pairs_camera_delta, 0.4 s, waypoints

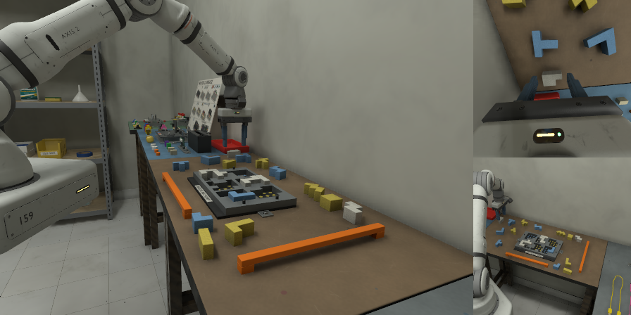R -8 -51 975, -1 97 22, -94 7 -34, 59. Camera 221, 2 -97 -22

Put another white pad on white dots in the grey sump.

position x=+0 y=+25 z=+6 grip=-16
